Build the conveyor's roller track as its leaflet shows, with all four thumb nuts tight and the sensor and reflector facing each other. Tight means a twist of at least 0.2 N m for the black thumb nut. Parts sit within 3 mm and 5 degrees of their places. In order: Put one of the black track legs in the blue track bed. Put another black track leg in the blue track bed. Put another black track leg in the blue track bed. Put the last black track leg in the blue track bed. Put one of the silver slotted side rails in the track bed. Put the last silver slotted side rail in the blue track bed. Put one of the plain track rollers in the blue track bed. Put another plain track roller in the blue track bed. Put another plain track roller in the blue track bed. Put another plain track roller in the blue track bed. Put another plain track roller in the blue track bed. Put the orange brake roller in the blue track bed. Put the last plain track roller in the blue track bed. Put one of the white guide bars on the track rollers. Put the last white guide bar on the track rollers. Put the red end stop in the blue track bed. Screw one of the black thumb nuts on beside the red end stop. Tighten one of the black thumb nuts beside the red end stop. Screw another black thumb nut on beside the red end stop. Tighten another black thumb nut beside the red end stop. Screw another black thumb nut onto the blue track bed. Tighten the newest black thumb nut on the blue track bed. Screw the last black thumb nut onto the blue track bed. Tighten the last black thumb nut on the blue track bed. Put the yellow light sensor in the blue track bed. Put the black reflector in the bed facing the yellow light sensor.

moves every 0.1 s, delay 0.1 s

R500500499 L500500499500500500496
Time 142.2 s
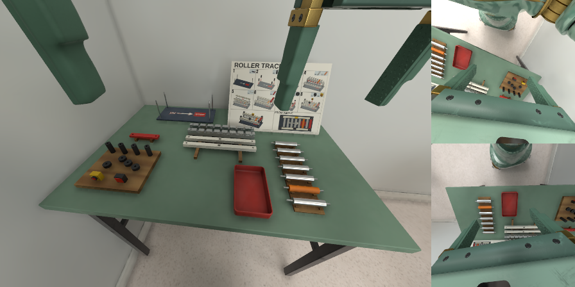C541 R534522292500600500401500489110e600493279 L465511271500600499401500489110e402487259 E494541

L498503504500498500500
L496508511500494500491
R500499500 L492516522500488500500
L489524533500483500491
L486530540500480500500
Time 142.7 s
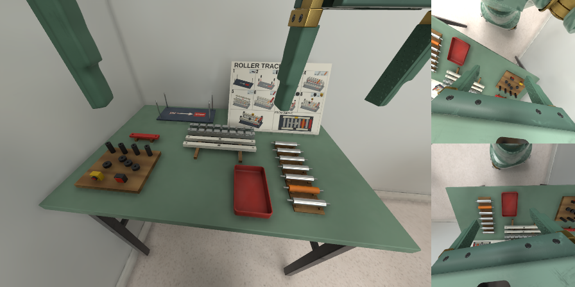C541 R534522292500600500401500489110e600493279 L463516278500600499403500476087e400490261 E494541

L485532543501479500490
L485531543501478500500
L485531543501478500491
L485532543501478500500
L485532543501478500490
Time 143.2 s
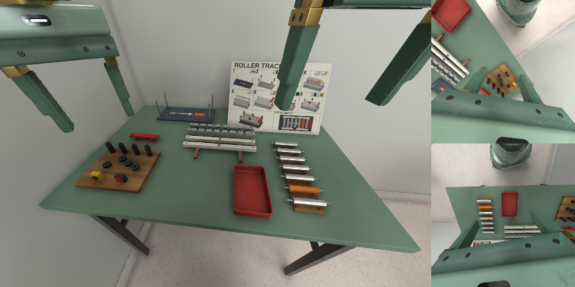C541 R534522292500600500401500489110e600493279 L455533301501600499420500440069e396501267 E494541

L485532543501478500500
L486531543501478501491
L486531543501478501500
L485532544501478500490
L485532543501478500500
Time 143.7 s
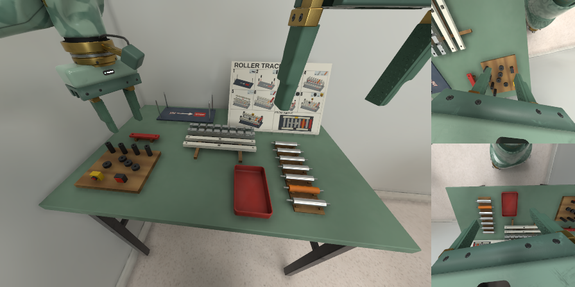C541 R534522292500600500401500489110e600493278 L447550324500600499450499413040e397511275 E494541

L485532543501478500493
L487533540501480500500
L488535536502482500500e511526516
L492536526502487500500
L495537515501492500500
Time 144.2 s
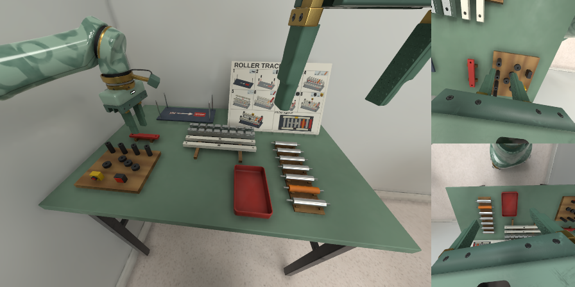C541 R534521292500600500401500489110e600493278 L439569345500600499485499401033e402523283 E494541

L498533507
L500527502501499500500
L500517500
hold
hold
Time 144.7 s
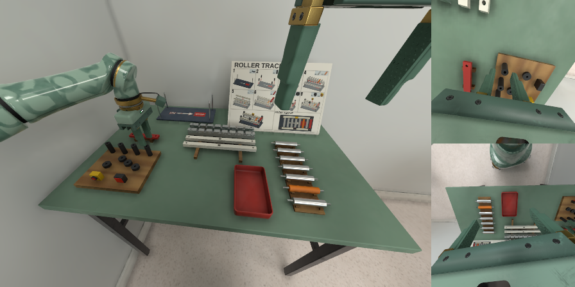C541 R534521292500600500401500489110e600493278 L438583348500600500489500401033e403532285 E494541

hold
hold
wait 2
L501498499
hold
hold
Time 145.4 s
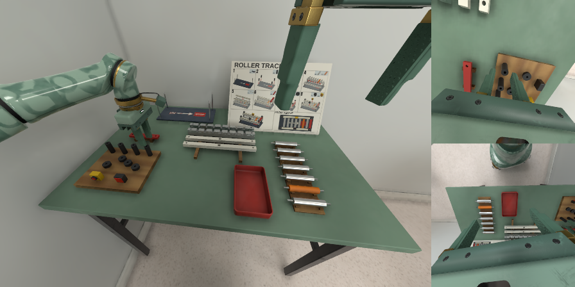C541 R534521292500600500401500489110e600493278 L438583348500600500489500401033e403532285 E494541

L499501499
L498509497
L497516496
L497520497
L499519498
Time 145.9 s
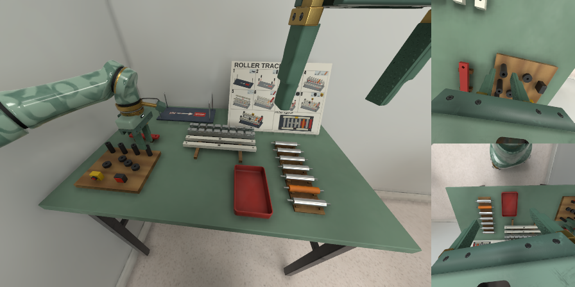C541 R534521292500600500401500489110e600493278 L438587347500600500489500401033e401534285 E494541

L500512499
hold
hold
L500499499500500500467
hold
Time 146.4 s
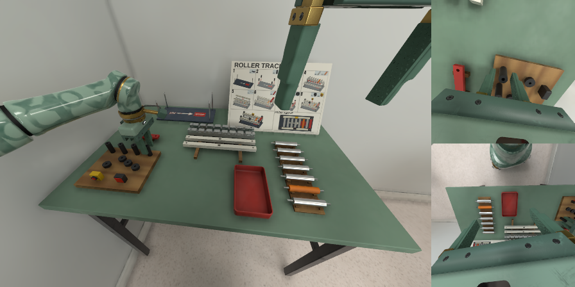C541 R534521292500600500401500489110e600493278 L437592346500600500489500401033e401538285 E494541

hold
hold
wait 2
L500491500
L500481499
L498469494
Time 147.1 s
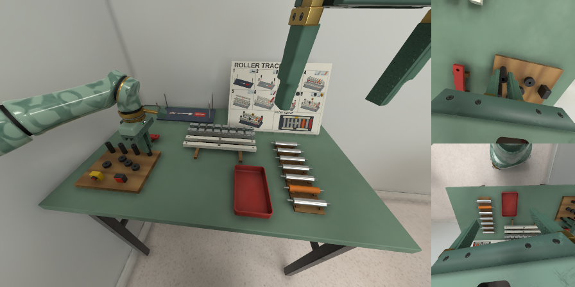C541 R534521292500600500401500489110e600493278 L437591346500600500489500401017e401537285 E494541

L495460488
L491457481
L487458474
L486461471
L487464472
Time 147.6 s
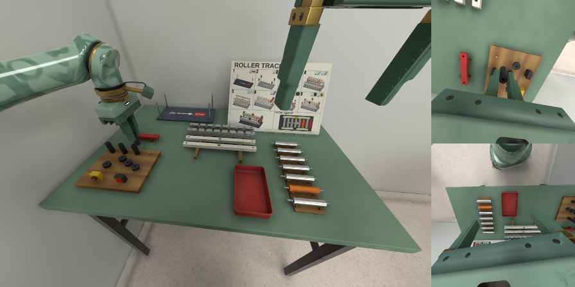C541 R534521292500600500401500489110e600493278 L434571339500600501489501401017e395526279 E494541

L490472478
L493481485
L497490493
hold
L500499499
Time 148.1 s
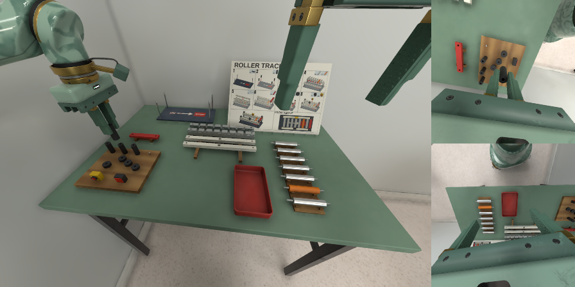C541 R534521292500600500401500489110e600493279 L429558329500600500489500401017e389519272 E494541

L500500499
L500499499
R500496498e500497499 L500496499e500499500
R500491498e500492497 L500490499e502492498
R500486497501500500500e500486494 L500485498501500500500e503483495
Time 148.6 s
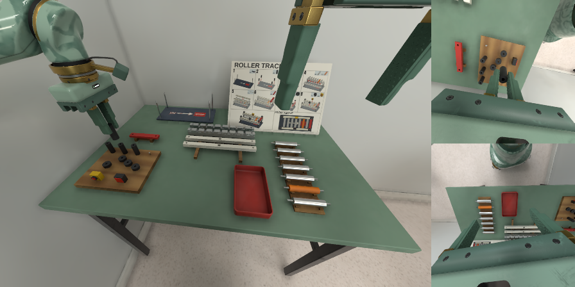C541 R534521292500600500401500489110e600493278 L429558329500600500489500401017e389519272 E494541

R501482497e500481492 L501480498e505476494
R501477498e499477491 L501476498e506473494
R500473499e498474490 L500473499e508471494
R500474499e498475491 L500474499e508472494
R500475499e498476491 L500476499e507473494
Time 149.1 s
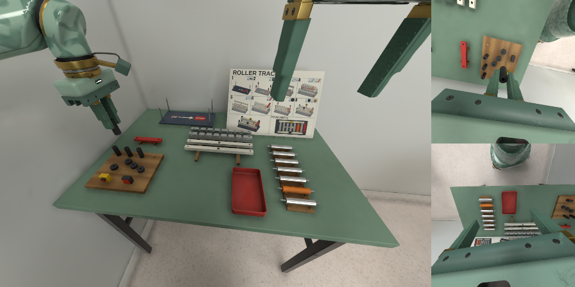C541 R534520296500600501401501489110e599492279 L429557334500600500489500401017e392516274 E494541

R500479500e499478492 L500479499e506476495
R500480500e499479493 L500479500e506477496
R500479499e499478493 L500479500e506477496
R500478499e499477492 L500478499e507476496
R500479499e499478493 L500479499e506477496
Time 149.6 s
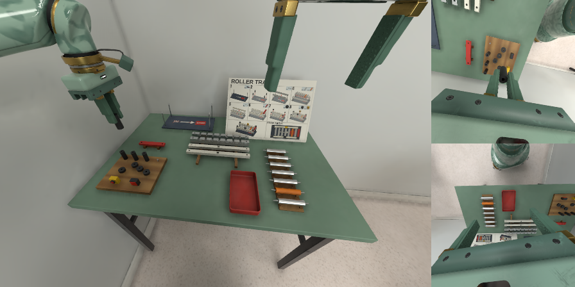C541 R533520302501600501401501489110e597491281 L428556340500600500489500401017e395514277 E494541

R500479500e499478494 L500479500e506478496
R500478500e499477494 L500478500e507477496
R500478500e499477493 L501478499e507476496
R500478500e498478494 L500479499e507477497
R500479500e499479494 L500480500e507478497
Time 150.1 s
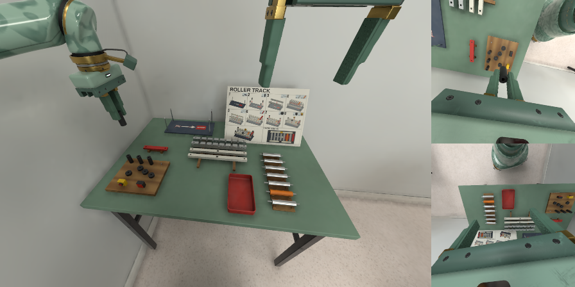C541 R532521307501600500401501489110e596491283 L428557345500600500489500401017e398514281 E494541

R500480500e499479494 L500480500e507478497
R500481500e499480495 L500481500e506480498
R500481500e499480495 L500481500e506480498
R500482500e499480496 L500481500e506480498
R500480500e499479495 L500480500e507479498
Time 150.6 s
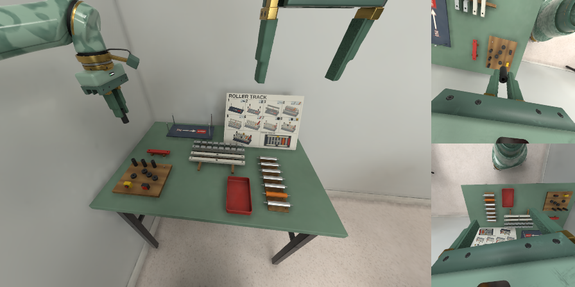C541 R532521312501600501401501489110e594490284 L427557350500600500489500401017e401513283 E494541

R500481500e499479496 L500481500e507479498
R500484500e500481497 L500485500e506481499
R500490500e501486499 L500491500e504486499
Re501493500 L500496500500500500500
R500499501 L500499500
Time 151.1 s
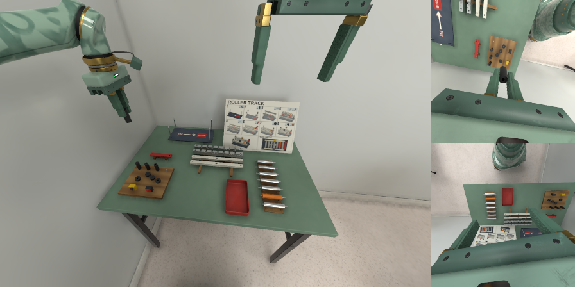C541 R531523316501600501401501489110e593491286 L427560354500600500489500401017e403513286 E494541

hold
hold
hold
hold
B501501496
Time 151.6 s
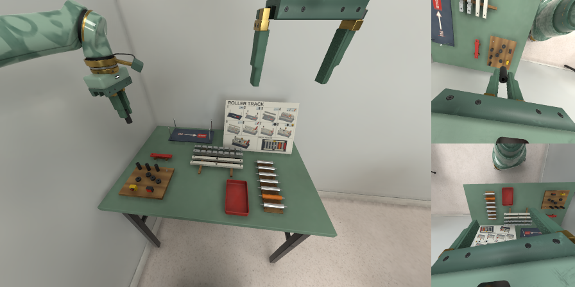C541 R531523316501600501401501489110e593491286 L427560354500600500489500401017e403514286 E494541

B503505489
R500499500499500500500 L500499500499500500500 B506509480
L499500500 B509512470
R499500500500500500500 B511515461
B514519453
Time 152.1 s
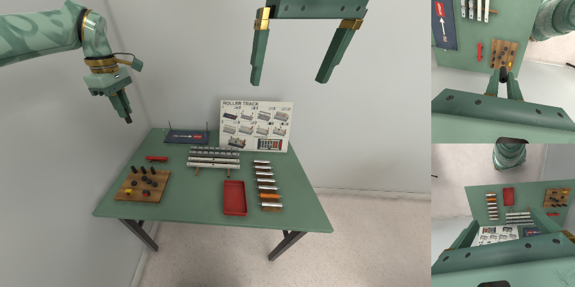C541 R531523316501600500401501489110e593491286 L427560354501600500489500401017e404513287 E494541

B516522445
B518525438
B521527432
B523529427
B524531423
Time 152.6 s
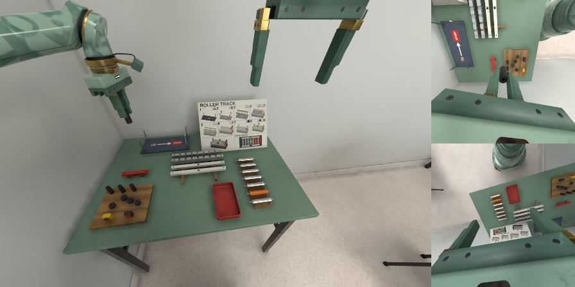C541 R531523316500600500401500489110e593491286 L427560354500600500489500401017e404514287 E494541

B524532420
B525532418
B525532418
B525532418
B525532420
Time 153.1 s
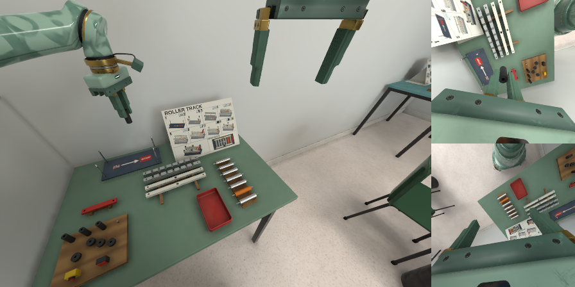C541 R531523316500600500401500489110e593491286 L427560354500600499489500401017e404513287 E494541

B524531423
B523529426
B521527431
B519525437
B517523444
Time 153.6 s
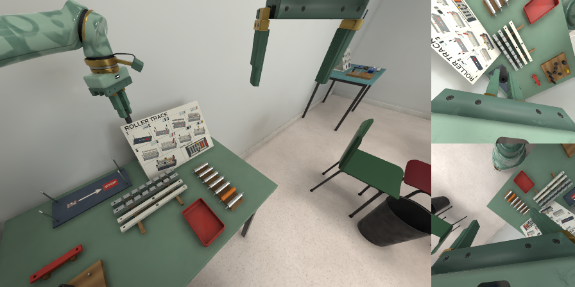C541 R531523316500600500401500489110e594491286 L427560354500600499489499401017e404513286 E494541

B514520451
B512517459
B509513468
B506509478
B504505487
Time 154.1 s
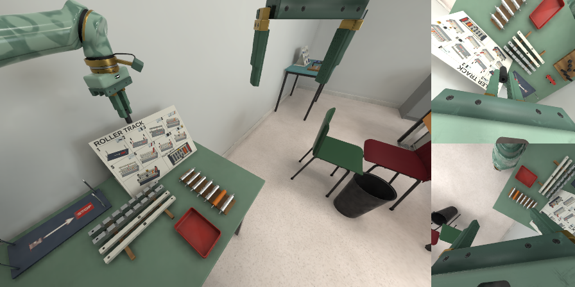C541 R531523316500600500401500489110e594491286 L427560354500600499489499401017e404513286 E494541

hold
hold
hold
hold
hold
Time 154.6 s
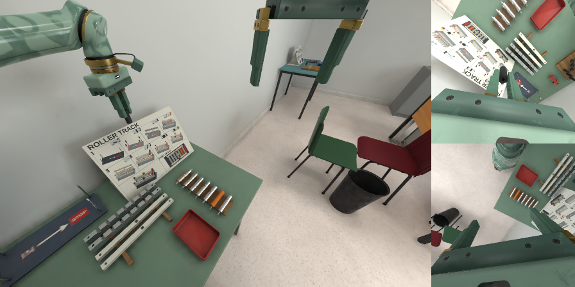C541 R531523316500600500401500489110e593491286 L427560354500600500489500401017e404513286 E494541

hold
E511499
E534496
E566492
E598488
E626485
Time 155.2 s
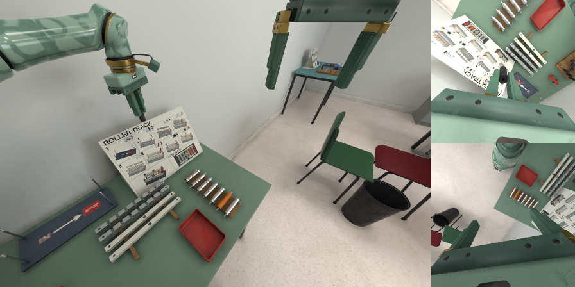C540 R541524312500600500400500500110e599492275 L442561361500600499478500402017e411514297 E501540

E645483
E655482
E654482
E643483
E623486
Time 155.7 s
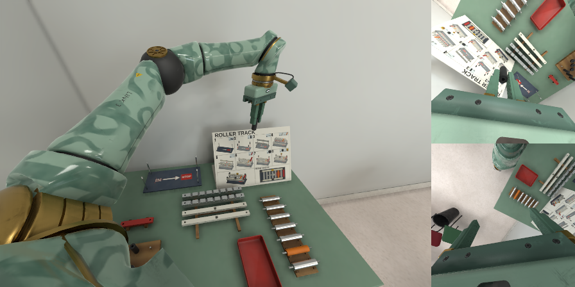C535 R586525262500600500427500568110e603493195 L547562366500600499418500443017e480516340 E544535

E593489
E558493
hold
hold
hold
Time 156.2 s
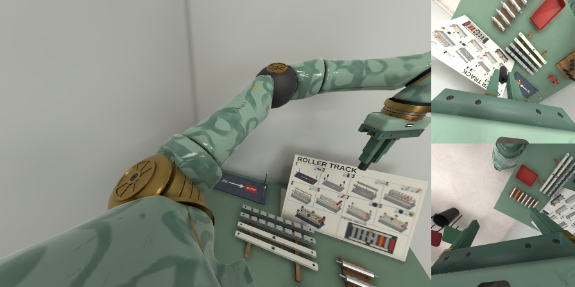C532 R591527218500600500467500594110e576495151 L604564329500600500401500488017e533517336 E571532

hold
hold
hold
L493503506
L486508514500499500500
L476514524500498500500
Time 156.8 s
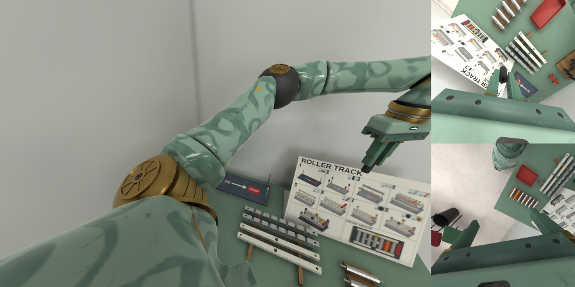C532 R591527217500600500468500595110e575495151 L604565329500600500401500489017e534517337 E572532

L467518532500497500500
L463521536500497500500
L463521536500497500500
L463522536500497501500
L463522536500497501500
